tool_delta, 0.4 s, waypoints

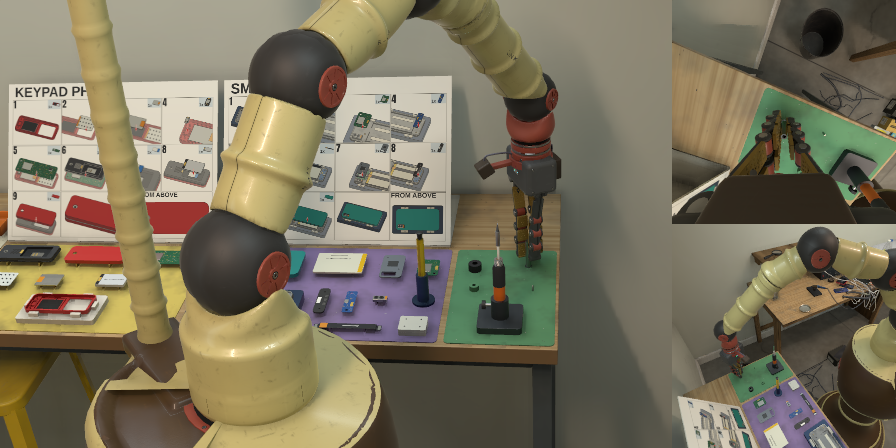R 238 986 1627, 0 100 0, 26 0 -96, 8. Camera 1021, -5 49 87, 100 10 0

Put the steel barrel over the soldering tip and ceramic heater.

R486515349500500500492
